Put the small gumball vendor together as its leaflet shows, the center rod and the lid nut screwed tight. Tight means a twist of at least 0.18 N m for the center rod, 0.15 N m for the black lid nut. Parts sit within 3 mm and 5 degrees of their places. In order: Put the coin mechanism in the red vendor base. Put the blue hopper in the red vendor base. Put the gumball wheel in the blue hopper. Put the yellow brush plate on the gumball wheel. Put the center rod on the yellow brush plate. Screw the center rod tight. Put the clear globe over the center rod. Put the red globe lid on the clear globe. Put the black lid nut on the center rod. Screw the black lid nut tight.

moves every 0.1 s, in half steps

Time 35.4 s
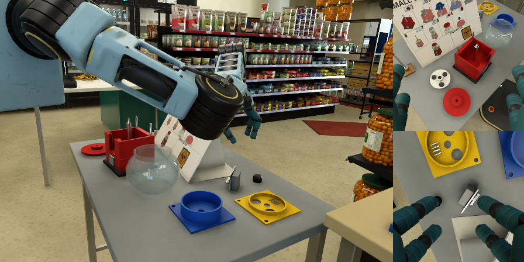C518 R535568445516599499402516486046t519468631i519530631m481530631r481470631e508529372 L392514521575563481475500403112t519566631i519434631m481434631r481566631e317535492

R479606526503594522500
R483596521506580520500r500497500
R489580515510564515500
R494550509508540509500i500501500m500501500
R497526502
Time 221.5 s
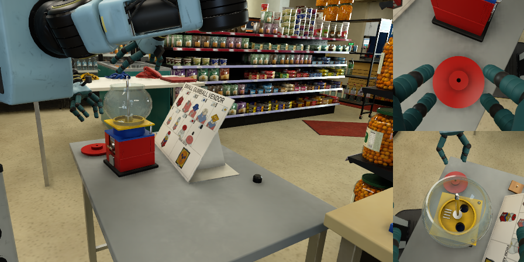C518 R457521480447570547566499575111t519425626i519576625m481575625r481425625e510487381 L401577523552580469449499414052t519534631i519466631m481466631r481534631e305502520

R616464389506528508500 L494568492493484483500
R617478387506532508500
R610488388506534508500
R602494390506534506500e409576392
R586496405505528504500e420566418
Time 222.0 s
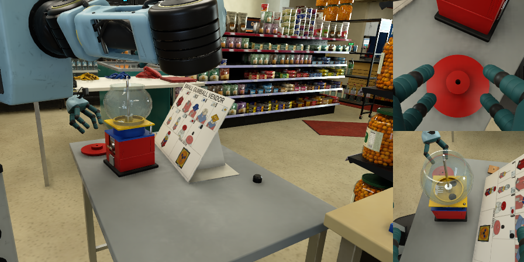C518 R481515458455564562581499559111t519425626i519576625m481575625r481425625e496503351 L400585522559575470455500410052t519534631i519466631m481466631r481534631e305504520

R568496423504522503500e439550449
R543496453
L498500501
R507498492498502501500
hold
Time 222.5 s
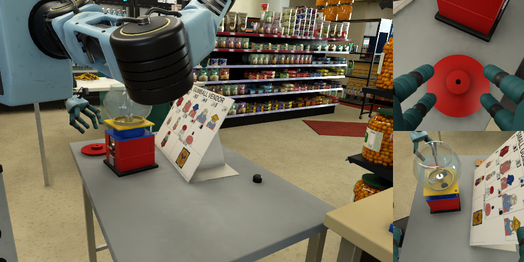C518 R490515448461562568586500551111t519425626i519576625m481575625r481425625e487509344 L400585522559575470456500410052t519534631i519466631m481466631r481534631e305504520

hold
R498500496
hold
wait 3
L511528492501496502500t500503500i500497500m500497500r500503500
L524554485501492502500
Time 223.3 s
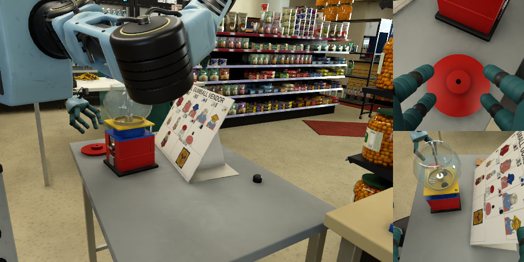C518 R490515448461563567586500550111t519425626i519576625m481575625r481425625e487509344 L401586522559575471456500410053t519534631i519466631m481466631r481534631e306504520

L534568482
L532566483
L527558486
L520548487
L513532491
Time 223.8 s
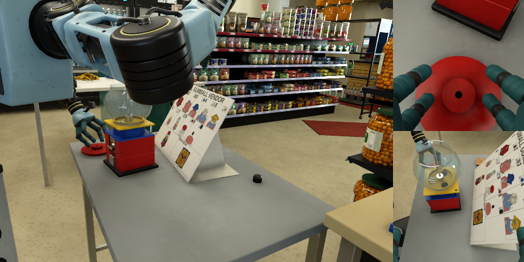C518 R490515448461563567586500550111t519425626i519576625m481575625r481425625e487509344 L407599519560575472459499409057t519537631i519463631m481463631r481536631e315509526

Le511512503
hold
hold
hold
hold
Lm500512500r500488500
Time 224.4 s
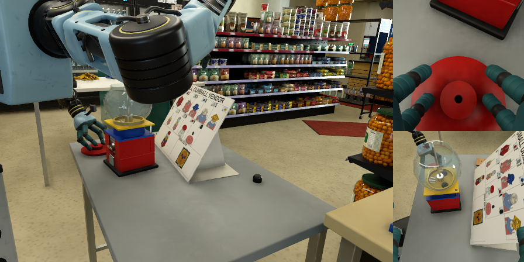C518 R490515448461563567586500550111t519425626i519576625m481575625r481425625e487509344 L408601519560575473459500409057t519537631i519463631m481463631r481536631e317511527

Lm500513500r500487500
Lm500516498r500484498
Lm500515497r500485497
Lm500517496r500483496
hold
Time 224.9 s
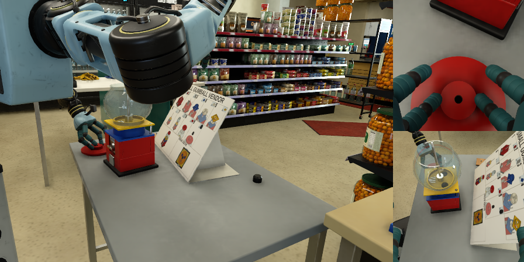C518 R490515448461563567586500550111t519425626i519576625m481575625r481425625e487509344 L408601519560575473459500409057t519537631i519463631m481473631r481527631e317511527

hold
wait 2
L497478499
L498454501
L500416500
L503388501
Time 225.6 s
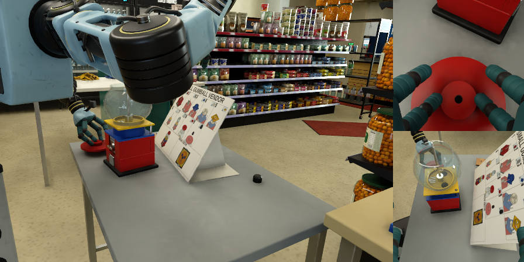C518 R490515448461563567586500550111t519425626i519576625m481575625r481425625e487509344 L408595519560575473459500409057t519537631i519463631m481474631r481527631e314508526

L504362500502498499500
L507346501
L511338499499496498500
L514336497499496498500
L521336493499494498500
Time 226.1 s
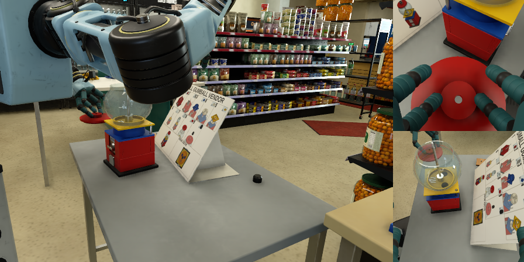C518 R490515448461563567586500550111t519425626i519576625m481575625r481425625e487509344 L409565519561575475461501408057t519537631i519463631m481474631r481527631e304501519

L526338489499494498500
L535340481499494498500
L543342475497494499500
L557350463499492498500e546460537
L569360450499492498500e567448546
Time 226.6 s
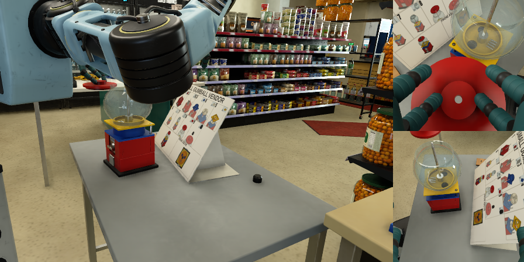C518 R490515448461563567586500550111t519425626i519576625m481575625r481425625e487509344 L417533516562575478466500406057t519537631i519463631m481474631r481527631e307496521

L583380431e588434551
L594400417499496498500
L603432403500498500500
L606462397
L594492403
